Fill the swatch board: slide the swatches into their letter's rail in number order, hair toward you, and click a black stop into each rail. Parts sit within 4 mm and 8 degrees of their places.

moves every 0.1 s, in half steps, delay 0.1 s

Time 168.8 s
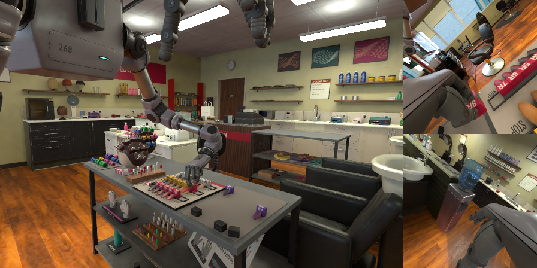C507 R501482316511599508592493461096t515488623i526605624m505606625r484606622l460602603e424500313 L488586481492598480573519566011t515469624i521443626m505443625r488459559l473462554e444507522

L469530514
L486528508496500501500
L496518501r500499499l500499499
L500510500
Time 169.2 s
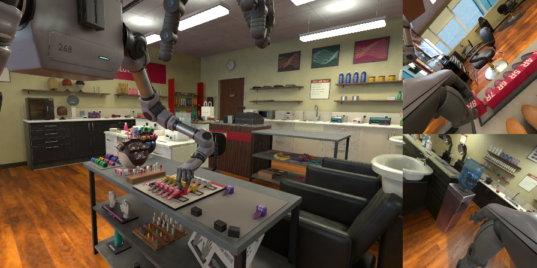C507 R501482316511599508592493461096t515488623i526605624m505606625r484606622l460602603e424500313 L480591485490596474572525564011t515469624i521443626m505443625r488458556l473461552e440506523

L500504500
hold
hold
L499508498503496501500
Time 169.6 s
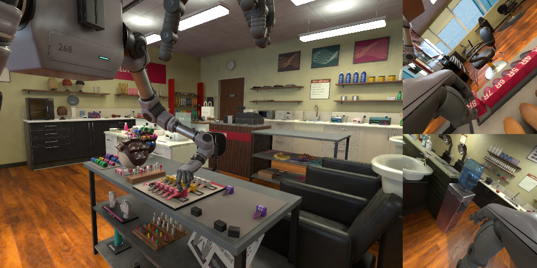C507 R501482316511599508592493461096t515488623i526605624m505606625r484606622l460602603e424500313 L480593485490596474572525564011t515469624i521443626m505443625r488457556l472460551e440507522

L499516498503494501500
L501514504
L502506510502498499500
L500504504514498497500
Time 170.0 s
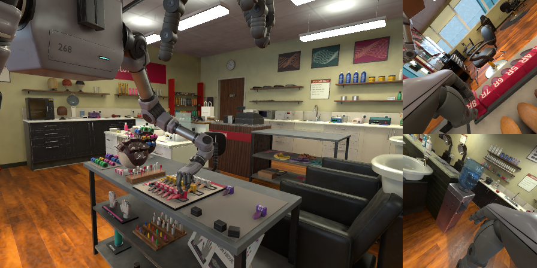C507 R501482316511599508592493461096t515488623i526605624m505606625r484606622l460602603e424500313 L480595485490596475570525567011t515469624i521443626m505443625r488457556l472460551e440509520

L495506493527498492500
L493508488532498489500
L492506490532498489500
L489504500521498494500
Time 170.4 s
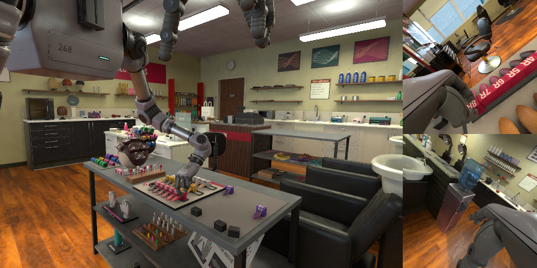C507 R501482316511599508592493461096t515488623i526605624m505606625r484606622l460602603e424500313 L479597484496600493570508571011t515469624i521443626m505442625r488457556l472460551e435510520

L483502511
L477500522
L472500526
L477500522
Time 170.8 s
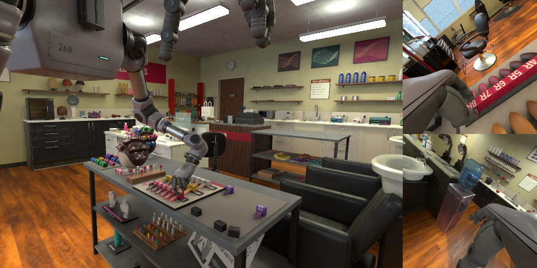C507 R501482316511599508592493461096t515488623i526605624m505606625r484606622l460602603e424500313 L475597487498600499570502571011t515469624i521443626m505442625r488457556l472460551e431509521

L481500518
hold
hold
L500500500
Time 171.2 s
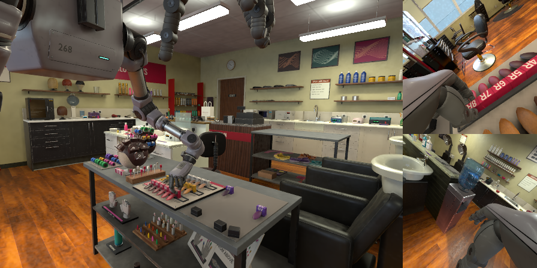C507 R501482316511599508592493461096t515488623i526605624m505606625r484606622l460602603e424500313 L472597490498600499570502571011t515469624i521443626m505443625r488457556l472460551e429505525

hold
hold
hold
Lt502490497i499506498m500505498
L500496500t499500500i500501500m500501500
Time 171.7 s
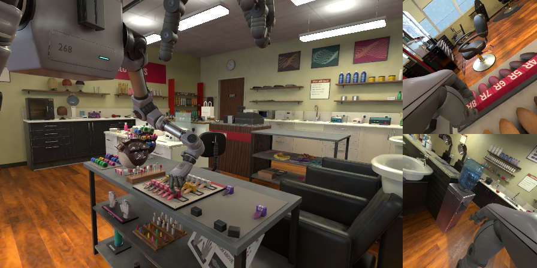C507 R501482316511599508592493461096t515488623i526605624m505606625r484606622l460602603e424500313 L472597490498600499570502571011t515469624i521443626m505443625r488457556l472460551e429505525

L500488500t500501500i500499500m500499500
L503480497
L515474479t500500499i500499500m500499500
L530478460500502500500i500499500m500499500
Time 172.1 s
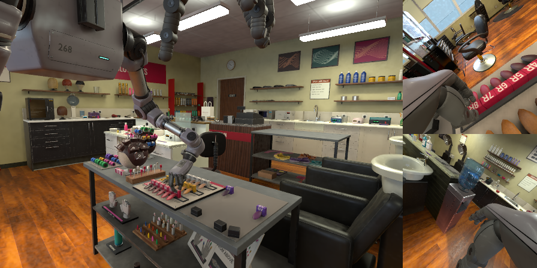C507 R501482316511599508592493461096t515488623i526605624m505606625r484606622l460602603e424500313 L473594490498600499570502571014t515471624i521441626m505441626r488457556l472460551e429504527

L544486437t500504500i501493500m500493500r500501504l500501503
L555496422t500507500i501490499m500490499r500501505l500501504
L562500413t500510500i501488499m500488499r500501505l500501505
L563500409501502497500t500510501i501489500m500489500r500501505l500501504
